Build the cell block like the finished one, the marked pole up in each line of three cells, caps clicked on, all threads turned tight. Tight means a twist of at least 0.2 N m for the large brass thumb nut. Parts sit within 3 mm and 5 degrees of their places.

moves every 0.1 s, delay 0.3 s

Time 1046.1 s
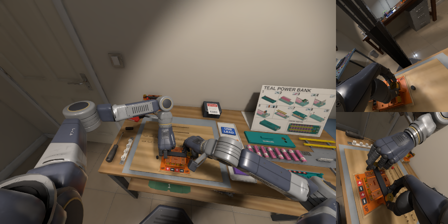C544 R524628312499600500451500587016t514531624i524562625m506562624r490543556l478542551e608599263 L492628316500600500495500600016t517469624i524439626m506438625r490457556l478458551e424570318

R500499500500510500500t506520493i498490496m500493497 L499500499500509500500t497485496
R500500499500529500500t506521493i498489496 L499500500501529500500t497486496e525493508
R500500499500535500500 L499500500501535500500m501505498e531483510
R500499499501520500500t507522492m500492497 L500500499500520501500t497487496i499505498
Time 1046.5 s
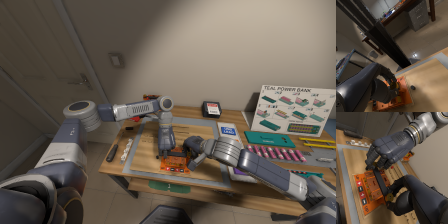C544 R524628312500600500453500588016t514531624i524562625m506561624r490543556l478542551e607600265 L492628316500600500497500600016t516470625i524440626m505438625r490457556l478458551e425570319

R500499500501506499500 L500499499
R500499500500501499500t508522492 Lt496487496m500505498
Rt509522492 Lt496486496
Li499506498
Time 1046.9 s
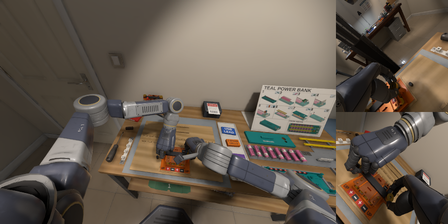C544 R524628312499600500487499599016t513531624i525561625m506562624r490543556l478542551e600604270 L492628316500600500532500595016t517470625i524440625m506438625r490457556l478458551e433565321

R500500500500510500500 L500500499500510499500t496485495m500506497e508491502
R500500500500530500500 L500500499500530499500t495485495
R500499500500535499500 L500499499500535500500
R500499500500520499500t509521493e478508513 L500499499500520501500t494484495m500507498e519475502
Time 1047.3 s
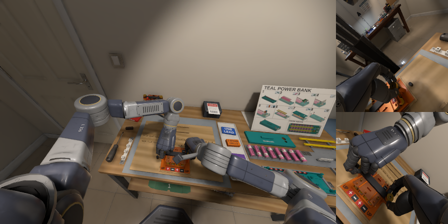C544 R524628312499600500493500600016t513531624i525561625m507562625r490543556l478542551e598605271 L492628316500600500538500593016t517469625i524440625m506438625r490457556l478458551e435563322

Lt494483494i498506498m500508497
Lt493483494
R501500499i497492498m499490496
R501500499500504499500e498497504 Lt492484495
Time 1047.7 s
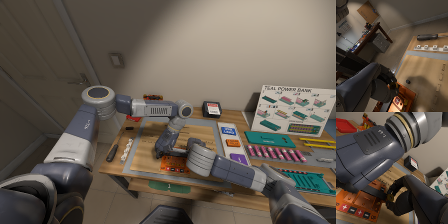C544 R524628312500600500525500597015t515531624i524560625m507563625r490543556l478542551e588609277 L493628316500600500565500576015t518468624i524441625m505437625r490457556l478458551e442556322

R500499499500509500500e500483518
R500500499500513500500t507519494i498492497e505456536
R501500499499516500500m500491496e503444541 Lt492485495i499504499m501507497
R502500499499515499500t507518494i499494497e497453531
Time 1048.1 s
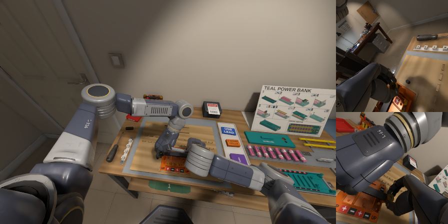C544 R524628312500600500531500595015t515531624i523560625m506563625r490543556l478542551e588606281 L493628316500600500565500576015t517469625i524441625m505438625r490457556l478458551e442556322

R502500498500509499500i499494498e497474516 Lt493487495i500504499
Lm501506497
Rt508520494i498493498m499490496 Lt493488496i500503500m501506498
Rt508521493m499489495 Lt493487496
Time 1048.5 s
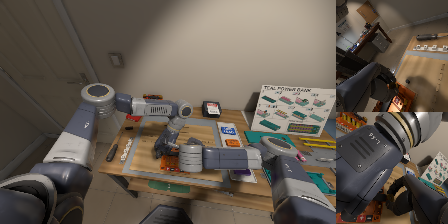C544 R524628312500600501548499588016t515531624i524559625m507563625r490543556l478542551e587588294 L493628316500600500565500576015t517469625i524441625m506437625r490457556l478458551e443556322

Rt506515496i498495498m499493497 Lt494490497i499502499m500505498
Rt502504499i499498499m500498499e502496501 Lt498497499i500501499m500502499
R502499499t500499500i500501500m501501500 L500499498500501499500t500501500i500499500m500499500
R502496499t500498500i500502500m501503500e502490503 L500497498t500502500i500497500m500498500
R501494499499497500500t501497500i500503500m500504500e504482504 L501494499500497500500t499503500i500496500m500496500
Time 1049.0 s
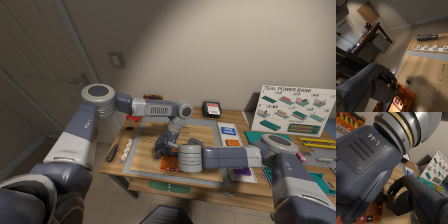C544 R524628312500600501549499587016t514531624i524560625m506563625r490543556l478542551e587586294 L493628316500600500565500576016t517469625i524441625m506437625r490457556l478458551e442556322

R500492499500487500500t501497500i500505500m500505500e514476500 L502491498500485501500t499504500i500494500m500496500
R499491499500475500500t501497500i500506500m500502500r500498504l500498504e526474492 L502490498500472500500t498503500i500493500r500500503l501502503
R499493499499463500500m500501500r500499503l500499503e539476478 L500493499500460500500r500502506l501502505e472502496
R499496498499455500500t500499500r500498507l501499506e548478465 L499496499500452500500t498501500i499497500r500504505l500501504e463503494
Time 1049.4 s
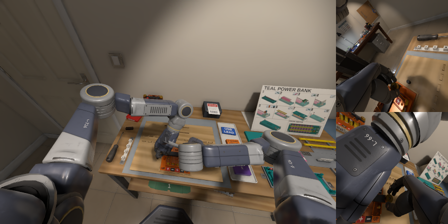C544 R524626312500600500545500589023t515527624i524563625m507567625r490543556l478542551e590579295 L493626316500600500561500579022t518473625i524437625m506434625r490457556l478458551e440556322

R500497498500453500500i499501500l501499504e548478457 L500498499500449500500r500502505l500500502e458503489
R500499498500453501500r500499505l501499504 L500499499500451499500r500501504l500500502
R499500499500456501500l500500502e529476464 L499501499500459499500r500499503e462501485
R499499499500459501500 L499503499500467500500m500499500r500500502l500500502
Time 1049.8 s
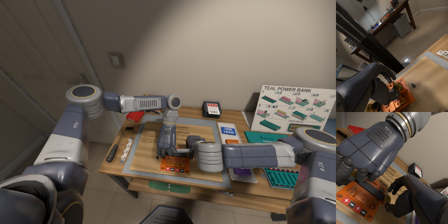C544 R524624312501600499488501599029t515525624i524568625m507568625r490541562l479540556e608569282 L493624316500600500502500600029t516475625i524431625m506432625r490460562l478460555e425556319

R500500500500463501500r500500501l500500501 L499505499500479500500
R500502501500467501500 L500507499500492500500r500500501l501500502
R500505501500476501500e501492499 L500507500
R500507500 L500506500500500500500
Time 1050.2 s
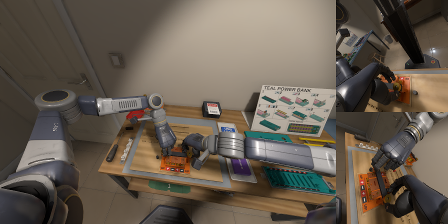C543 R524624312501600499430501571029t515524624i523569625m507568625r490540565l479539559e617557271 L493624316500600500446500584029t516475625i523431625m506431625r490460565l478460558e412557314

R499507499
R499505498 L499501498
R499503498
R500501499
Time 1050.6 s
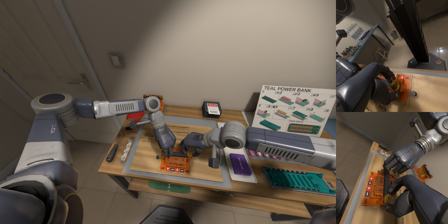C544 R524626312500600499413501549029t515524624i523569625m507568625r490540566l479539560e617556271 L493627316500600500443500582030t516475625i523431625m506431625r490460566l479460559e412559314

hold
hold
Rt500501500 Lt499498500m500501500
R499500499t500505500i500496500m500496500 Lt499494500i500504500m500505500
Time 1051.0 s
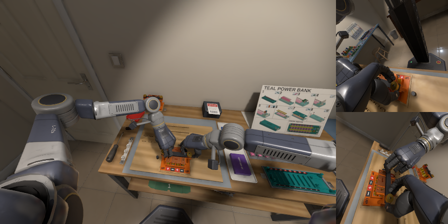C544 R524628312500600500413500549029t515524624i523569625m507568625r490540566l479539560e617557271 L493628316500600500443500582030t516475625i523431625m506431625r490460566l479460559e412559314

R500501499t500505500 Lt500494500
Rt500505500i500496500m500496500 L500500499t500495500i500504500m500505500
Rt500502500m500499501 Lt500499499m500501500
Rt501509497i500497499m500497499r500500499l500500499 Lt501493498m500502499r500500499
Rt502520493i499492497m499492496r500500497l500500497 Lt501485495i499505498m500505497r500500497l500500498
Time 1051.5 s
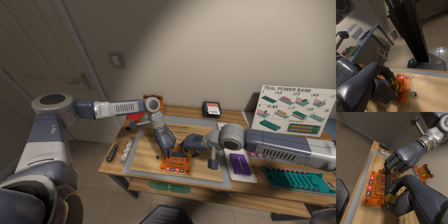C544 R524628312500600500413501549022t515528625i523565625m507565625r490540566l479539560e617557271 L493628316500600500443500582021t515471625i523435625m506435625r490460566l479460559e412559314

Rt503527489i498488496m499489495l501500497 Lt502478493i499508497m500509496
Rt502525490m499491496r500500497 Li499509497r500500497l501500497
Ri498487496r500500497l501501498 Lt502477492i499509497m500509497r500500497
Rt503524491r500500497l501500498 Lt502478492r500500497l501499498
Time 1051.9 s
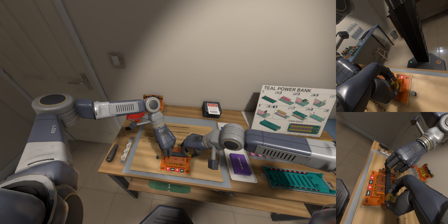C544 R524628312500600499413501549016t515531624i524564625m506561624r490540564l478539558e617557271 L493628316500600500443500582017t515469624i523436625m506437624r490460564l479460558e412559314

Rt503523491m500492497r500500497l500500498 Lt501479493m500508497r500500497l500500498
Rt502522492i499488496m500493497r500500497l500500498 Lt501480493i498508498r500500497l500500498
R498499499501502500500t503524491m500492497l500500498 L500499498500502500500t502478492i498509497m500509496l500500498e504496502
R499500498500513500500t503526490i498486496m500491497r500501498l500501498e502520497 L499499498500514500500t502474490i498511497m499510496r500499498l500499498e513500508
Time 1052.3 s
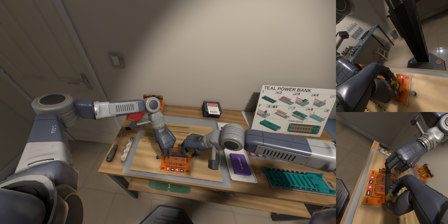C544 R524628312500600499413501549015t515532624i523564625m505561623r490540561l479540555e617557271 L493628316500600500443500582016t516468624i524437624m506438624r490460561l479460555e412559314

R499500498500526500500e502546493 L499499498500527500500m499510495r500499498l500499498e523503511
R499499500500530500500m500490496r499501499l500501499e497558494 L498499497500531500500i499511496
R500499501501520500500t507525491i498488496r499501499l500501499 L498499497500520500500t499475490i499512496r500499499l500499499
R500499501501508500500t509523491i498490496m500490495
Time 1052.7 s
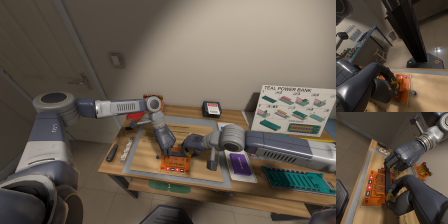C544 R524628312500600499421501561015t513532623i524563625m506562624r491541558l479540552e618566269 L493628316500600500455500589016t517468624i523436625m505438624r490459558l479459553e417559316

Rt509522492m499491496r500501499l500501499 Lt496476490i498511496m501509496r499499499
Rt510521493i498492497m499492497r500501499
Rt508516495i499494498m499494497 Lt496482493i499508497m501507497
Rt502505499i500498499m500498499 L498499498500501500500t499494498i500503499m500502499r501500500
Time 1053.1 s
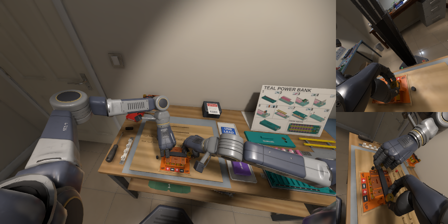C544 R524628312499600500437500578015t510532623i523561625m507562624r490541557l478541551e616576268 L493628316500600500477500597015t519468624i524437625m505438624r490458557l478458551e421559318

Rt499499500i500501500m501501500r500499501l500499501 Lt500501500i501499500m499499500
R499496500t499498500i500502500m501502500 L498496498t500501500i500498500m499498500
R499493499t500497499i500503500m501504500 L499493499t500502500i500496500m499497500
R499491498t500497499i500504500m500505500 L501492499t500503500m500497500
R499491498t501496500i500502500m500503500r500500501 L502492499t500504500i500499500r500501501l500501501
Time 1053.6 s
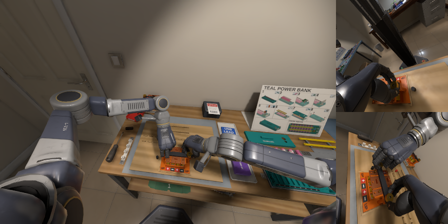C544 R524628312500600500437500578018t510530624i524563625m506563624r490541557l478541551e616576268 L492628316500600500478500598019t519470624i524436624m505437624r491458556l478458551e421559318

R499493498500499500500t502497501i500502501m500502501r500500502l501498502 L502493500500499500500t498503500i500499501m501498501r499500503l500502503
R500496499t503498501r500501504l501498503 L500495500t497502500i500499501m501498501r499501504l500501502
R500500499t503499501m500501501r500500504l501499505 L499499499500499500500r499501507l501501505
R500503499500499500500i500501500 L499503499t498501500i500499500r500501505
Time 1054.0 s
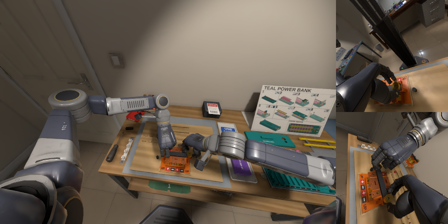C544 R524624312500600500437500578026t511526623i524567625m507567624r490541558l478541552e616574269 L493624316500600500478500597025t519473624i524433624m505434624r491459557l478459552e421557318

R499506499t502500500r500500502l500500503 L499507499m501499500r500500504l500500503e502502501
R499508499r500500502 L500508499r500500502l500500502e503500501
R500507499r500500502l500500502 L500507499e502504501
R500505499r500500502 L500505499r500500501e500504500
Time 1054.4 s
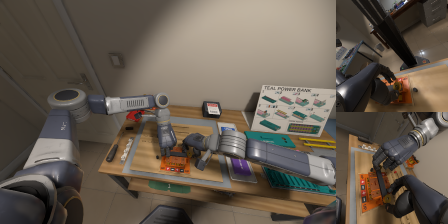C544 R524625312500600500436500577029t514524624i524568625m507568625r490541562l479539557e617574269 L493625316500600500476500597028t516475624i524432625m506432625r490460564l479460557e421558318

Rr500500502 Ll500500501
hold
Rr500499501
hold
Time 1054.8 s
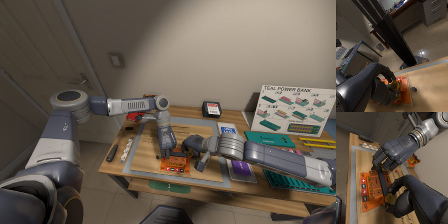C544 R524627312500600500436500577029t515525624i524569625m507568625r490541565l478539559e616576268 L493627316500600500476500597029t515475624i524431625m507431625r490460566l478460559e421558318

Rt500503500i500495500m500495500 Lt500496500i500504500m500504500l501501500
R500500499t500504500 L499500499t500495500i500505500m500505500
Rt500504500i500494500m500495500 Li500505500m500505500
Rt500504500 L499500498t500498500i500501500m500501500
Rt500501500i500499500 L499500498t500492498i499503499m500502499r500500499
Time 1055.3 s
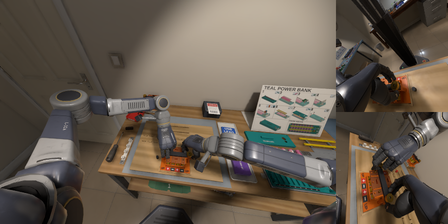C544 R524627312500600500436500577025t515526624i524566626m507566626r490540566l478539559e616576268 L493627316500600500476500597025t515473624i524434625m507433625r490460566l479461559e421558318

Rt501510497i499495498m499495497r500500499l501500499 Lt502482494i499508497m499507497r500500497l500500498
Rt502520494i498490497m499490496r500500497l501500497 Lt503475490i498511496m499511495
Rt502521493i498490497m499490496 Lt503477492r500500497l501500497
Ri498490496r500500497l501500497 Lt503477492i499512497r500500497
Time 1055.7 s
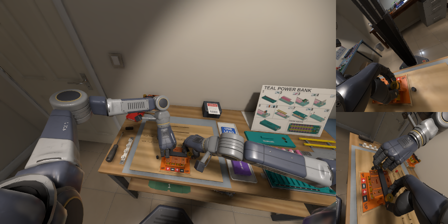C544 R524627312500600500436500577019t515529624i524562625m507562625r490540566l479539559e616576268 L493628316500600500476500597018t515470624i523437625m506437625r490460565l479461559e421558318

Rt502519494i499490497r500500497 Lt504477492r500500497l501499497
Rt501517495i499491497m500492497r500500497l500500498 Lt504478492i499511497m500509497r500500497
Rt501516495r500500497l500500498 Lt504480493i498509497m500507497r500500497l500500498
Rt501515496i498493498m500493498r500500497l500500498 Lt504482494i498508497m500506498r500499497l500500498
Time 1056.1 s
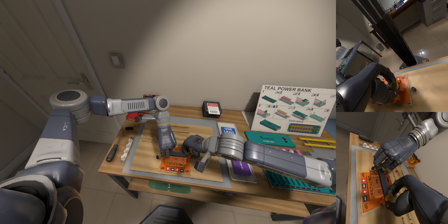C544 R524627312500600500436500577017t515530624i524562625m506561625r490540562l479539555e616576268 L493628316500600500476500597016t514469624i524438625m506438624r490460561l479461555e421558318

R500500499500504499500t501517495i498491497m500492497r500501498l500501498 L499499499500503500500t504480493i498509497m500507497l500499498
R500500499500520499500t503528489i498486495m499487494 L498500499500520500500t505470487i498514494m499512494
R501500499500536500500t504533486i497483493m499484492r499501499l500501499 L497500499500536500500t505468486i498516494m499514494r499499499l500499499e532498510
R502499500500528501500t505533486i497483494m499482492r499501499l500501499 L497499499500528501500t504467486i498517494
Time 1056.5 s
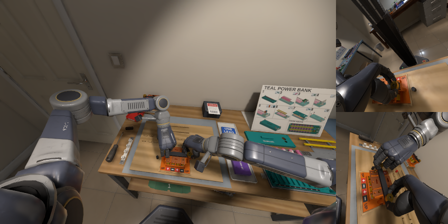C544 R524627312500600500438500578017t515530624i524562625m507562625r491540558l479540553e616576268 L493628316500600500478500598017t514469624i523438625m506438624r490460558l479460552e422558318

R502499500501511500500m499482491 L497499499500511501500i497518493r500499499l500499499
Rt508532486r500501499l500501499
Rt509532486m498481491r500501499 Lt499468486r500498499
R502499501499502499500 L497499499501502501500
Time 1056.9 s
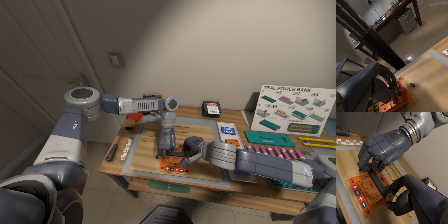C544 R524628312499600500469499595014t511532623i526560625m508562626r490541557l478541552e610584273 L493628316501600500513500599014t519468624i524437625m505440624r490459557l478459551e430558321

R501500500499513499500 L497500499501513501500
R501500499500523499500 L497500499500524501500
R502500499500518499500t511532485i495484493m496481490r500501499 L496499499500519501500t497468486i497519493e516498503
R502500500500508499500 Le506497501
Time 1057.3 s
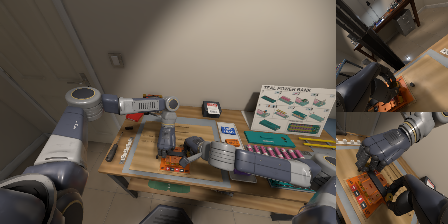C544 R524628312499600500477500597014t511532623i526559625m509562626r490542556l478542551e608586276 L493628316501600500522500598014t519468624i523437625m504441624r490457556l478458551e432558321

Rt515531486 Lt493469485
hold
Rt513525491i496486495m502486494 Lt497475490i499516495m501509496
Rt505510497i498495498m501495498 Lt497490497i500506498m501503498
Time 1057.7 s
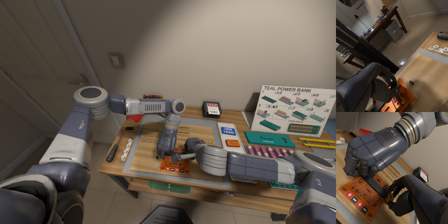C544 R524628312499600501493499600011t509533623i526559625m503560625r490543556l478542551e604589279 L493628316501600500537500593013t521467624i523437625m504442624r490457556l478458551e436558322

Rt499500500i500501500m500501500 L495500500500501500500t500501500i499499500m500499500
Rt499498500i499502500m499502500 Lt500502500i499498500m500498500
Rt500497500i499503500m499503500 L496500500501501501500t500502500i499496500m500497500
Rt500497499i499503499m499504500 Lt500503500i500495500m500496500
R500499499t503494500i500507499m501506500r500499502l500499501 L498499500t497506500m501492500r500500503l501502502
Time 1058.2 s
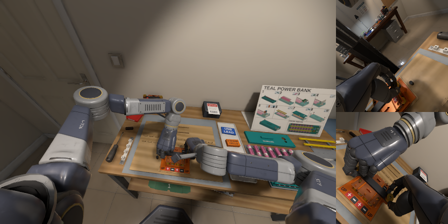C544 R524628312500600501493499600015t509531623i527561625m503561625r490543556l478542551e604589279 L493628316501600499537500593017t522470624i523436625m504441624r490457556l478458551e435558322

R499494499t504495501i499506500m502505500r500498506l501498505 L499494500t495505500i501498500m501492500r500501504l500502505
R499488498t504497501m503504500r500499505l500499504 L500488499t495503500m502495501r500504505l501502505
R500479499t503499501i498501501r500499503l501498504 L500478500500499500500r500502505l500501503e498489499
R503472501500499500500r500498503l501498503 L500470502500498500500t498500500r500500504l500500502e497483498
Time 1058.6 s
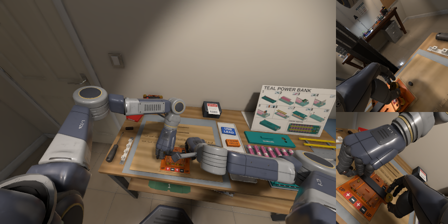C544 R525627312500600500494500600026t511526623i526567625m503566625r490542557l478541552e604588279 L492627316500600500538500593028t520475624i523431625m504433625r490457558l479460552e435557322

R512476506500496500500r500498503l501499503 L500474508500491500500r500499503l500500502e496486498
R524484513500494500500r500499503 L500483515500484500500r500500502
R536491518500491500500r500500502 L500491519500481500500r500500502l500500502
R544496519500488500500m501500500l500500501e533494447 L500495519500481500500r500501501
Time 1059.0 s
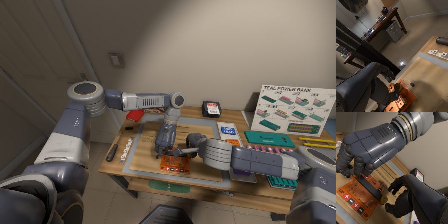C544 R526618313500600500492500600031t514524624i524570626m506569625r490540563l479538557e606584280 L493617317500600500535500594031t516476624i523431625m506430625r490459564l478461557e434551321

R542497511500489500500r500501501e526494449 L500496516500483500500
R535497501500491500500 L500496515500485500500l501500501
R527498495500492500500 L500496516500483500500
R524498493500493500500 L499497519500481500500e496501499
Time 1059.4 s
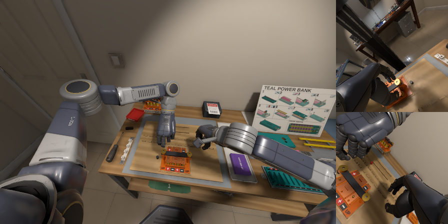C544 R543614321500600500478500598031t514524624i524570626m506569625r490539565l479539559e619581259 L492613326500600500507500600031t515476624i523431625m506430625r490460566l478461559e431551320

R529498488500491500500 L499497516501484500500e497497499
R537497483500489500500 L499497510501490500500
R538497480500489500500 L499498503500495500500
R534497481500490500500
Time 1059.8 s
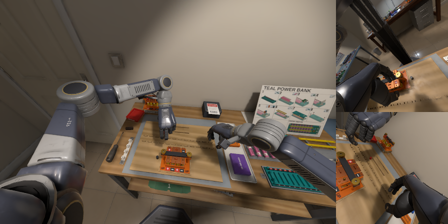C544 R556614319500600500466500594030t514524624i524570626m507569625r490540566l479539559e623581241 L493612334500600500480500598031t515476624i523431625m506430625r490460566l479461560e429551320

R525498486500492499500e498499473
R515499491500495499500e499498484 L499500500
R506499496
R501499499500499500500
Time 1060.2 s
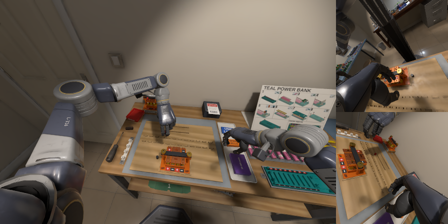C543 R571612311499600500452499588030t514524624i524570626m507569625r490540566l479539559e622582223 L493611336500600500473500596031t515476624i523431625m506430625r490460566l479461560e428551320

R499500499
hold
hold
hold
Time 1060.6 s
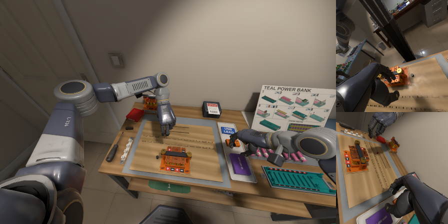C544 R574612310499600500449499586030t514524624i524570626m507569625r490540566l479539559e622582221 L493612336500600500474500596031t515476624i523431625m506430625r490460566l479461560e428551320

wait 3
Li500499500m500501500
Lt499507502i499490502m500507496
Lt499520502i496478502m499519480
Lt500528500i496471499m499525462
Lt501528497i495476496m500516459
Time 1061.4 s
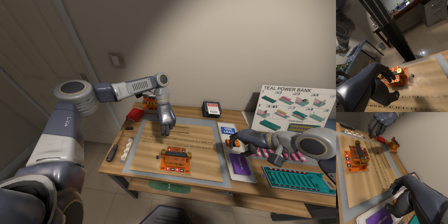C544 R574612310500600500449500586030t514524624i524570626m507569625r490540566l479539559e622582221 L493611336500600500474500596031t515476624i523430626m506431625r490460566l479461560e428551320

Li495486496m501506475
Lt500508498i496494498m501500488
Lm501500495
hold
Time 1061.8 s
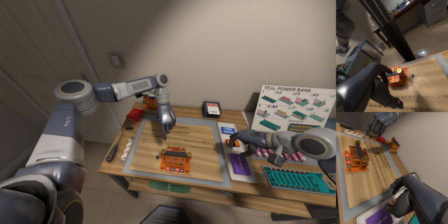C544 R574612310500600500449500586030t514524624i524570626m507569625r490540566l479539559e622582221 L493611336500600500474500596066t515508624i518398625m505457582r490460566l479461560e428551320

hold
hold
hold
hold
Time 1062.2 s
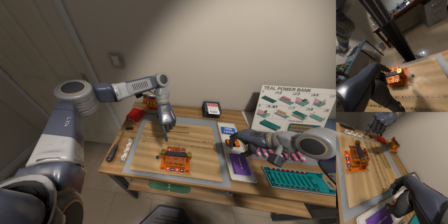C544 R574612310500600500449500586030t514524624i524570626m507569625r490540566l479539559e622582221 L493611336500600500474500596072t515512623i515394624m507457575r490460566l479461560e428551320

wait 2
L499500499i500502501
L499502501501499499500t500492501i500515502
L499504503501496499500t500489501i500517501
L499505505500494500500t500487501i500513500
L499507507500493500500t500488500i500511500
L499510509500491500500t500488500i500513500
L499513511500488500500t500488500i500512500
